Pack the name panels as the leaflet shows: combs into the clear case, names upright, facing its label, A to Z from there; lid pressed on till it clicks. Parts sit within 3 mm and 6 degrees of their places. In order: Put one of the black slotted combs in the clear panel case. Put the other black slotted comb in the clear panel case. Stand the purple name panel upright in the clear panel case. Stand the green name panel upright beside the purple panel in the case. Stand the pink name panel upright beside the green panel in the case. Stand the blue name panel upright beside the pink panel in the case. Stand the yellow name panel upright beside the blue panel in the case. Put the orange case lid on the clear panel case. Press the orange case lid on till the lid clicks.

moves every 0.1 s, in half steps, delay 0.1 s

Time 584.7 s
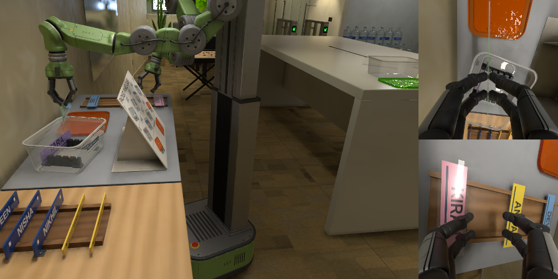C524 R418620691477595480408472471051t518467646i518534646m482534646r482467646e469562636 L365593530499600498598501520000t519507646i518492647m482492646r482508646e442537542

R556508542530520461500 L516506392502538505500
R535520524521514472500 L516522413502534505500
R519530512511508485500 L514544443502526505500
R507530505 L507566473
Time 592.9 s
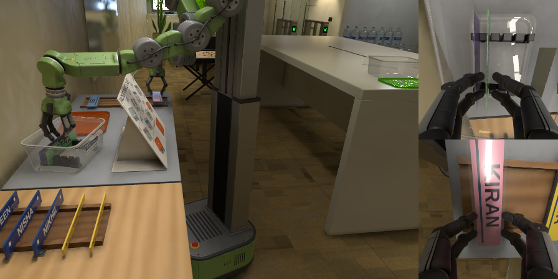C524 R424626696492600495403491478042t518474647i518532646m482532647r482471647e471562634 L368613508492600501599508492015t519516647i518485647m482485647r482515647e446543532

R447492442477486544500 L508430562499480493500
R447492440477486544500 L506454596499472493500
R448492438475486544500 L507470616499470493500
R449492437474484545500 L510474620499472493500
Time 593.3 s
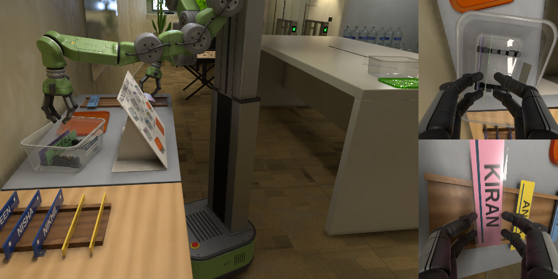C524 R412625683465591478413460473042t518474647i518532646m482532647r482471647e472562631 L369601522496600499600504507018t519517647i518483647m482483647r482517647e446541541

R452490436476486546500 L512480618501474494500
R455486433476486546500 L512480618500476496500
R456484431476486546500 L516480616502476496500
R458482432478488547500 L520480615501478498500e509492554
